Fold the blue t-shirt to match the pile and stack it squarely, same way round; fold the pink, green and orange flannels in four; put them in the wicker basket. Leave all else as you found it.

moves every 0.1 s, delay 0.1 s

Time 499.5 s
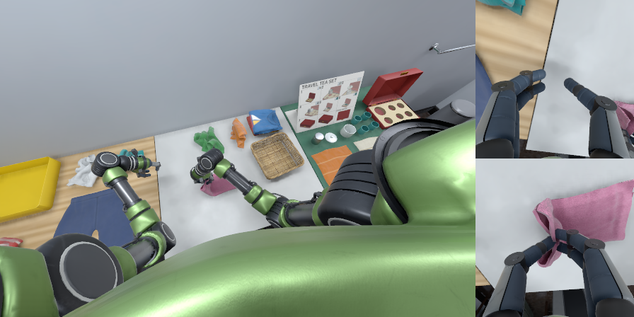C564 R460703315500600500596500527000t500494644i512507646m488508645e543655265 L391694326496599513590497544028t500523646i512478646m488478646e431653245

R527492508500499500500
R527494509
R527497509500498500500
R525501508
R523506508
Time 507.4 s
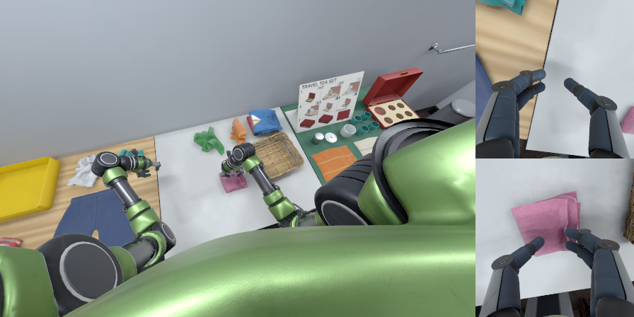C564 R492706324510600503597490524032t500475646i512524647m488524646e553655256 L391694326496599513590498544028t500523646i512478646m488478646e431653245

R472506488501501494500
R473510488501501494500
R475513488502501494500
R482517491502501495500
R490519494
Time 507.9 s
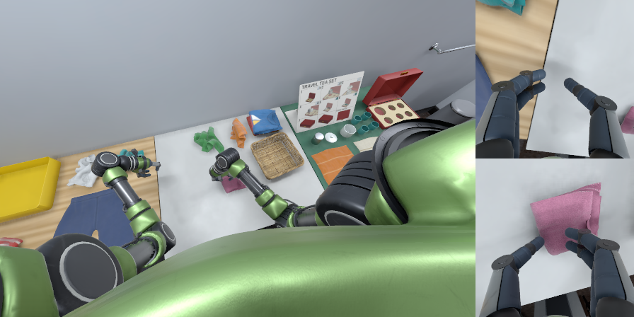C564 R481710319519598504596481522032t500475646i512524647m488524646e549655260 L391694326496599513590498544028t500523646i512478646m488478646e431653245

R496522497501500498500
R499522499
R501521500500500500500
R501517500
R501511499
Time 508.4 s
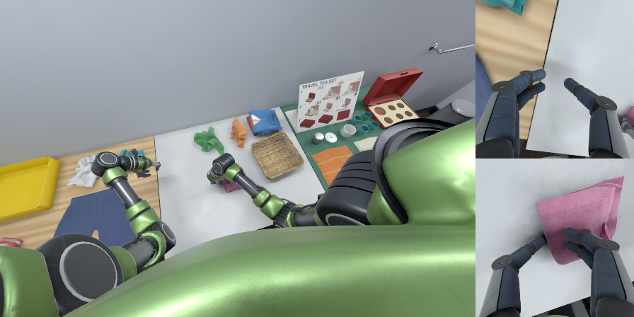C564 R480719319521598505595479522032t500475646i512524647m488524646e548655261 L391694326496599513590498544028t500523646i512478646m488478646e431653245

hold
R501502499
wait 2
R502501500t500505500i500495500m500496500
R503502500
R504502500t500505500m500496500
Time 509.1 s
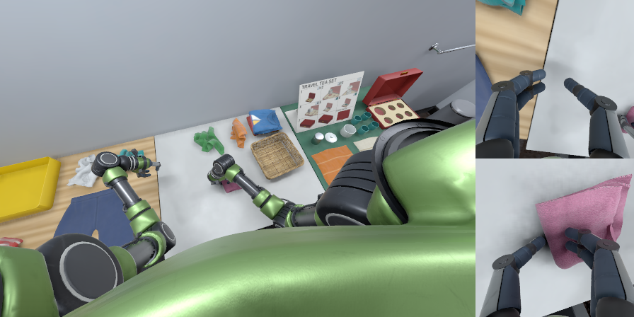C564 R480720319521598505595479522027t500479646i512523647m488523646e548655261 L391694326496599513590497544028t500523646i512478646m488478646e431653245

R504502500t500506500i500495500m500496500
R504502500i500495500m500496500
R504502500t500506500i500495500m500496501
R505503500t500506500i500495500m500496501
Rt500506500i500494500m500495500
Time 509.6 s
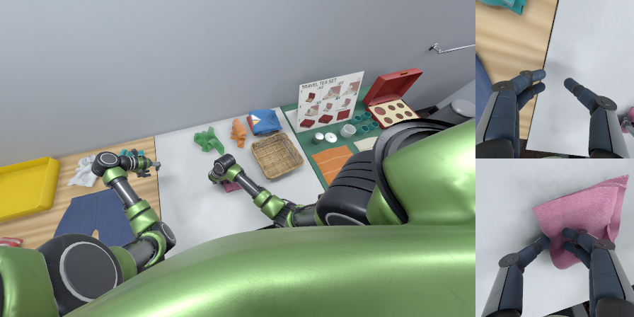C564 R481720320521598505595479522016t500486646i512519647m488519647e549655261 L391694326496599513590497544028t500523646i512478646m488478646e431653245

R505504500t500506500m500494500
R505504499t500502499i500499500m500494500
R505504499m500494500
R505505499t500508497i500495499m500496499
Rt500518492i500488496m500488495
